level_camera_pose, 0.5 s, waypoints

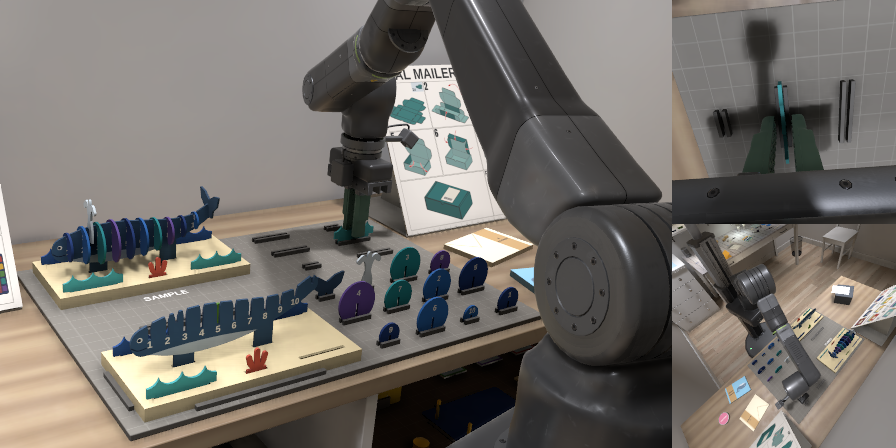R 69 452 1206, 0 100 -1, 57 0 -82, 14. Base. Camera 487, 3 35 94, 100 -9 0
R517613552500600499557500418014 B500500500

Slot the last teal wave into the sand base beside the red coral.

R517610551500600499557500418000
